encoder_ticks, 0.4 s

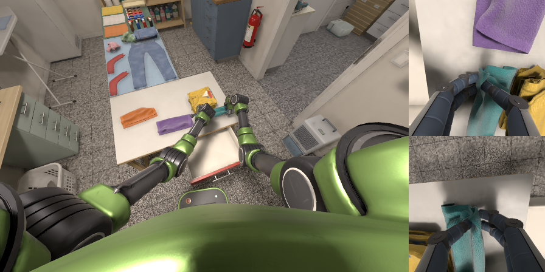R joints 8 22 68 22 -47 149, 691 -274 854, 12 3 -99, -96 -24 -12, 3, tips 0 -10 144, 12 9 146, -12 10 147. L joints -34 31 53 -40 -56 -118, 647 -76 854, 12 2 -99, 97 23 12, 0, tips 0 13 145, 12 -5 147, -12 -4 147. Torso joints 698. Base. Head -9 63. Camera 98 -11 1683, 45 -7 -89, -15 -99 0
2143,2301,2821,2296,1509,3747,3,0,-10,144,12,9,146,-12,10,147,1662,2405,2655,1595,1415,704,0,0,13,145,12,-5,147,-12,-4,147,698,0,0,2048,1949,2765

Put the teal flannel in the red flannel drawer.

2148,2277,2932,2292,1426,3772,0,0,16,130,12,-10,136,-12,-10,136,1657,2371,2784,1619,1337,650,0,0,-14,131,12,17,135,-12,18,134,698,0,0,2048,1949,2765
